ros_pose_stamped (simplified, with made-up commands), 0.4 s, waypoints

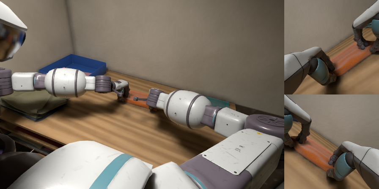R 809 -66 33, 28 8 -96, 95 15 29, 15, tips 22 39 153, 30 73 155, 6 74 155. L 803 116 34, 29 -5 -96, -95 7 -29, 14, tips 22 -39 153, 30 -72 155, 6 -75 154. Base. Camera 19 -249 683, 77 24 -58, 36 -93 9
right_pose: {position: {x: 0.8093, y: -0.0664, z: 0.0328}, orientation: {x: 0.641, y: 0.754, z: 0.123, w: 0.079}}
right_gripper: {position: 0.0147}
right_thumb: {thumb_x: 0.0216, thumb_y: 0.0387, thumb_z: 0.1532}
right_index: {index_x: 0.0302, index_y: 0.0734, index_z: 0.1550}
right_middle: {middle_x: 0.0058, middle_y: 0.0742, middle_z: 0.1545}
left_pose: {position: {x: 0.8035, y: 0.1163, z: 0.0336}, orientation: {x: -0.671, y: 0.727, z: -0.118, w: 0.090}}
left_gripper: {position: 0.0138}
left_thumb: {thumb_x: 0.0220, thumb_y: -0.0394, thumb_z: 0.1534}
left_index: {index_x: 0.0298, index_y: -0.0723, index_z: 0.1545}
left_middle: {middle_x: 0.0057, middle_y: -0.0748, middle_z: 0.1545}
base: {forward: 0.0000, left: 0.0000, turn_left: 0.000}

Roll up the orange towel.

right_pose: {position: {x: 0.8155, y: -0.0671, z: 0.0351}, orientation: {x: 0.642, y: 0.756, z: 0.109, w: 0.070}}
right_gripper: {position: 0.0000}
right_thumb: {thumb_x: 0.0217, thumb_y: 0.0447, thumb_z: 0.1532}
right_index: {index_x: 0.0303, index_y: 0.0640, index_z: 0.1548}
right_middle: {middle_x: 0.0058, middle_y: 0.0666, middle_z: 0.1547}
left_pose: {position: {x: 0.8091, y: 0.1163, z: 0.0362}, orientation: {x: -0.673, y: 0.728, z: -0.108, w: 0.078}}
left_gripper: {position: 0.0000}
left_thumb: {thumb_x: 0.0217, thumb_y: -0.0474, thumb_z: 0.1537}
left_index: {index_x: 0.0299, index_y: -0.0644, index_z: 0.1550}
left_middle: {middle_x: 0.0057, middle_y: -0.0672, middle_z: 0.1547}
base: {forward: 0.0000, left: -0.0001, turn_left: 0.000}
